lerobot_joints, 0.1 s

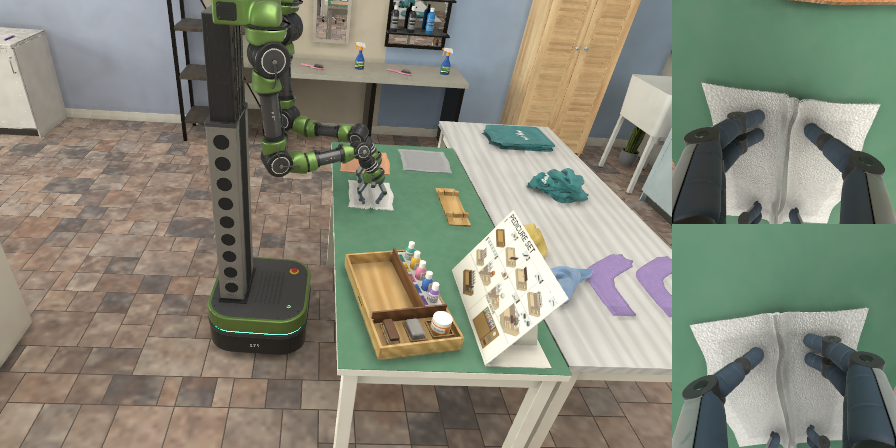R joints -25 -2 97 -17 -60 -153, 485 -65 842, -2 0 -100, -100 -2 2, 44, tips 0 -31 145, 12 29 146, -12 30 146. L joints -21 -4 100 -16 -60 -154, 481 95 842, -2 0 -100, 100 2 -2, 43, tips 0 31 146, 12 -29 147, -12 -29 147. Torso joints 705. Base. Camera 320 -1800 1866, 1 83 -56, 100 3 7
{"right_j1.pos": -24.7, "right_j2.pos": -1.6, "right_j3.pos": 97.4, "right_j4.pos": -16.9, "right_j5.pos": -60.4, "right_j6.pos": -152.9, "right_grip.pos": 35, "right_thumb_x.pos": 0.0, "right_thumb_y.pos": -31.2, "right_thumb_z.pos": 145.3, "right_index_x.pos": 11.5, "right_index_y.pos": 29.4, "right_index_z.pos": 146.3, "right_middle_x.pos": -11.5, "right_middle_y.pos": 29.9, "right_middle_z.pos": 146.2, "left_j1.pos": -20.9, "left_j2.pos": -3.9, "left_j3.pos": 99.7, "left_j4.pos": -15.8, "left_j5.pos": -60.1, "left_j6.pos": -154.3, "left_grip.pos": 34, "left_thumb_x.pos": 0.0, "left_thumb_y.pos": 30.9, "left_thumb_z.pos": 145.5, "left_index_x.pos": 11.5, "left_index_y.pos": -29.2, "left_index_z.pos": 146.6, "left_middle_x.pos": -11.5, "left_middle_y.pos": -29.0, "left_middle_z.pos": 146.5, "t1.pos": 704.7, "forward.pos": 0.0, "left.pos": 0.0, "turn_left.pos": 0.0}

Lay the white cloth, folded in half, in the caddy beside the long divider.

{"right_j1.pos": -24.7, "right_j2.pos": -1.6, "right_j3.pos": 97.7, "right_j4.pos": -16.9, "right_j5.pos": -60.7, "right_j6.pos": -153.0, "right_grip.pos": 34, "right_thumb_x.pos": 0.0, "right_thumb_y.pos": -30.7, "right_thumb_z.pos": 145.2, "right_index_x.pos": 11.5, "right_index_y.pos": 30.0, "right_index_z.pos": 146.5, "right_middle_x.pos": -11.5, "right_middle_y.pos": 30.0, "right_middle_z.pos": 146.3, "left_j1.pos": -20.8, "left_j2.pos": -3.9, "left_j3.pos": 100.2, "left_j4.pos": -15.8, "left_j5.pos": -60.5, "left_j6.pos": -154.5, "left_grip.pos": 34, "left_thumb_x.pos": 0.0, "left_thumb_y.pos": 30.1, "left_thumb_z.pos": 145.1, "left_index_x.pos": 11.5, "left_index_y.pos": -29.9, "left_index_z.pos": 146.7, "left_middle_x.pos": -11.5, "left_middle_y.pos": -29.5, "left_middle_z.pos": 146.9, "t1.pos": 704.7, "forward.pos": 0.0, "left.pos": -0.1, "turn_left.pos": 0.0}
